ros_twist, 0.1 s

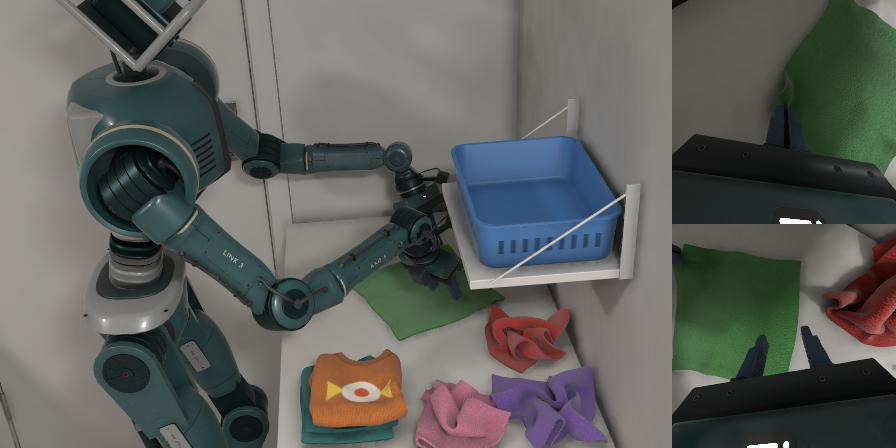R 546 31 838, 32 33 -89, 71 -70 0, 46. L 558 276 803, 33 -33 -89, -71 -71 0, 3. Base. Camera 359 -1518 1845, -1 88 -48, 100 -3 -8

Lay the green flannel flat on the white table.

right_twist: {linear: {x: -0.004, y: -0.056, z: 0.002}, angular: {x: 0.00, y: 0.00, z: -0.13}}
right_gripper: {position: 0.046}
left_twist: {linear: {x: 0.017, y: -0.055, z: -0.002}, angular: {x: -0.08, y: 0.01, z: -0.05}}
left_gripper: {position: 0.000}
cmd_vel: {linear: {x: 0.000, y: 0.000}, angular: {z: 0.08}}
